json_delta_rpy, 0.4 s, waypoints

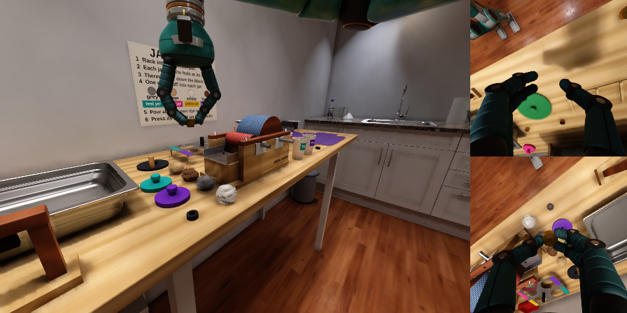R 461 -243 1061, 1 2 -100, 51 86 2, 13, tips 0 -15 144, 12 16 146, -12 14 146. L 453 476 1009, -3 -9 -100, 45 89 -9, 34, tips 0 26 146, 12 -25 146, -12 -25 147. Base. Head -46 17. Camera 173 -67 1083, 67 -68 -30, -72 -70 0

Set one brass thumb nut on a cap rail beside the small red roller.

{"right": {"position": {"x": 0.6, "y": -48.1, "z": -3.8}, "rotation": {"roll": -0.4, "pitch": 0.2, "yaw": 27.4}, "grip": 0.00, "thumb": {"thumb_x": 0.0, "thumb_y": 17.1, "thumb_z": -8.0}, "index": {"index_x": 0.0, "index_y": -17.8, "index_z": -7.8}, "middle": {"middle_x": 0.0, "middle_y": -12.6, "middle_z": -5.3}}, "left": {"position": {"x": -0.2, "y": 0.5, "z": -0.3}, "thumb": {"thumb_x": 0.0, "thumb_y": -0.1, "thumb_z": 0.1}, "index": {"index_x": 0.0, "index_y": -0.8, "index_z": -0.1}, "middle": {"middle_x": 0.0, "middle_y": -0.4, "middle_z": -0.1}}, "base": {"forward": 0.1, "left": -0.1, "turn_left": 0.0}}
